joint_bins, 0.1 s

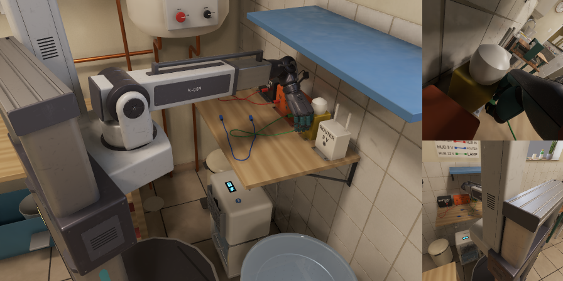R joints 6 83 128 -38 -86 106, 653 -184 51, 10 -4 -99, -28 -96 0, 12, tips 14 35 121, 21 63 123, 4 63 123, -12 60 119, -29 64 108. Torso joints 699. Base. Camera -253 -761 722, 51 64 -58, 77 -63 -2

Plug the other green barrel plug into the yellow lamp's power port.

128 128 128 128 128 128 62 128 128 128 128 128 128 128 128 128 128 128 128 128 128 128 128 128 128 128
